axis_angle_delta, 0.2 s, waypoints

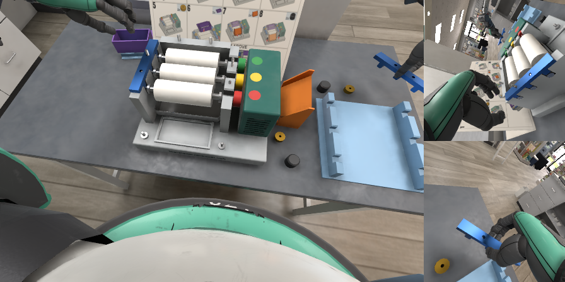R 548 -427 920, 0 -1 -100, 65 -76 1, 17, tips 15 32 124, 23 64 125, 6 64 125, -10 42 56, -22 42 51. L 464 271 1034, 46 -20 -87, -10 96 -27, 33, tips 15 -23 124, 24 -71 125, 6 -71 125, -10 -40 66, -21 -39 59. Base. Head 9 60. Camera 107 10 1298, 41 8 -91, 15 -99 -2

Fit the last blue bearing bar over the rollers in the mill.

right position: -1.2 4.9 1.6; rotation: 0.03 0.01 1.00 15.0; gripper: 0.2; thumb: 0.2 2.1 -0.8; index: -0.1 -1.2 -0.4; middle: 0.0 -1.0 -0.4; ring: 0.0 0.0 0.0; little: 0.0 0.0 0.0
left position: 0.0 0.0 0.0; thumb: 0.0 0.0 0.0; index: 0.0 0.1 0.0; middle: 0.0 0.0 0.0; ring: 0.0 0.0 0.0; little: 0.0 0.0 -0.1
base: 0.0 0.0 0.0
